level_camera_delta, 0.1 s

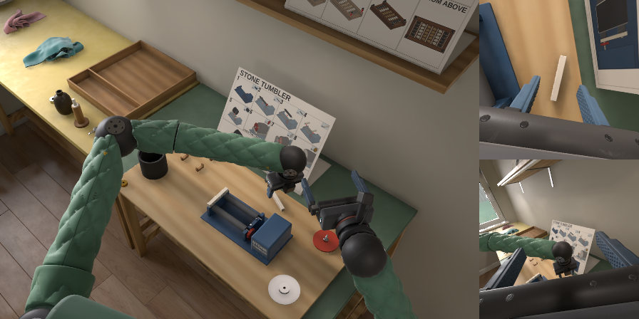R 206 801 662, -18 7 98, 98 -2 18, 110. L 125 1171 924, -10 97 22, 92 1 40, 58. Base. Camera 1248, 0 74 67, 100 0 0

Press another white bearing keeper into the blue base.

R500500500 L498516504501500500476 B500500500
